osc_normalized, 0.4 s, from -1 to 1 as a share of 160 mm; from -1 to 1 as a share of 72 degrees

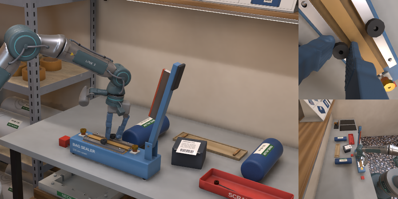R 432 -408 95, -5 11 -99, -42 90 12, 22. Base. Camera -1101 -1032 854, 90 28 -34, 31 -95 4

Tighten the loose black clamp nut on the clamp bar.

[0.059, -0.008, 0.000, 0.004, 0.000, -0.673, 0.99, 0.000, 0.000, 0.000]
